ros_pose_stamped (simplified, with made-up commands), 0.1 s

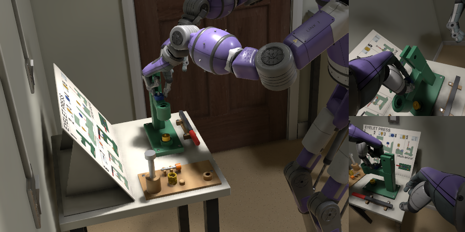R 472 -212 164, 0 47 -88, 100 0 0, 30, tips 15 25 125, 21 69 125, 4 70 125, -12 70 122. L 570 -51 166, 0 0 -100, -82 57 0, 9, tips 19 -30 124, 16 -64 125, 7 -45 63, -10 -43 56. Base. Camera 831 1399 904, -18 -86 -49, -97 24 -7
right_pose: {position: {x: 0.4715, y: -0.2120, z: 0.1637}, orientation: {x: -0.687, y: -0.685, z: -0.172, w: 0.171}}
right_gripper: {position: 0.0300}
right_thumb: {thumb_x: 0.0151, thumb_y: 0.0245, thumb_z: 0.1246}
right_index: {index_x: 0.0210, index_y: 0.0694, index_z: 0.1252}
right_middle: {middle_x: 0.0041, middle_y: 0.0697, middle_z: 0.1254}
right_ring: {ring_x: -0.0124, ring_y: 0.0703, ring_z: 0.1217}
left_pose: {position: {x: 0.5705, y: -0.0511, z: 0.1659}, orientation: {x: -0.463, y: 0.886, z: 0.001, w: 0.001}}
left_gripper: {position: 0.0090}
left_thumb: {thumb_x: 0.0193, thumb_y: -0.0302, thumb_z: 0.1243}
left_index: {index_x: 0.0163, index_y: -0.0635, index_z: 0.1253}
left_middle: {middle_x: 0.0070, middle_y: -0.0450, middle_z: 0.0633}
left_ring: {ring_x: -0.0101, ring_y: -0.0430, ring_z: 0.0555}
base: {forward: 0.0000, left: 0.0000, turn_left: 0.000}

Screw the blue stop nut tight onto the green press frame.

right_pose: {position: {x: 0.4716, y: -0.2117, z: 0.1633}, orientation: {x: -0.687, y: -0.685, z: -0.171, w: 0.171}}
right_thumb: {thumb_x: 0.0147, thumb_y: 0.0243, thumb_z: 0.1248}
right_index: {index_x: 0.0209, index_y: 0.0694, index_z: 0.1252}
right_ring: {ring_x: -0.0124, ring_y: 0.0704, ring_z: 0.1217}
left_pose: {position: {x: 0.5723, y: -0.0463, z: 0.1659}, orientation: {x: -0.440, y: 0.898, z: 0.002, w: 0.003}}
left_gripper: {position: 0.0000}
left_thumb: {thumb_x: 0.0106, thumb_y: -0.0485, thumb_z: 0.1182}
left_index: {index_x: 0.0191, index_y: -0.0432, index_z: 0.1179}
left_middle: {middle_x: 0.0069, middle_y: -0.0450, middle_z: 0.0632}
left_ring: {ring_x: -0.0100, ring_y: -0.0423, ring_z: 0.0563}
